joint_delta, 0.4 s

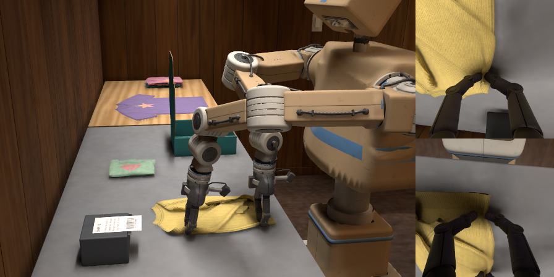R joints 95 -18 -111 93 -68 1 108, 265 17 16, 0 0 -100, -4 100 -1, 12, tips 0 -21 145, 0 8 145. L joints 93 -5 -115 66 -59 3 75, 469 37 18, 17 -11 -98, -1 99 -11, 2, tips 0 7 147, 0 -12 148. Torso joints 461. Base. Camera 564 1119 628, -13 -94 -32, -99 13 0

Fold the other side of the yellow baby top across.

R495501496498505496497488t500529488i500466477 L498500499500500498500498t500470481i500542471 B500500500
